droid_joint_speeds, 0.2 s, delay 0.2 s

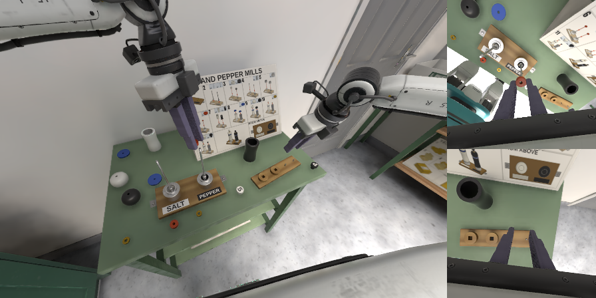R joints 119 73 -122 116 -93 68 31, 465 -339 87, 29 6 -96, 21 -98 1, 34. L joints 115 15 -99 84 -57 85 -56, 434 -4 211, -10 -15 -98, 84 -54 0, 22. Torso joints 360. Base. Camera 148 -17 469, 68 -14 -72, -21 -98 0

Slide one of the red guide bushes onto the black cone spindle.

[0.00, 0.00, 0.00, 0.00, 0.00, 0.00, 0.00, 0.74, -0.01, -0.04, 0.00, 0.03, -0.01, -0.04, 0.06, 0.88, 0.000, 0.000, 0.000, 0.00]
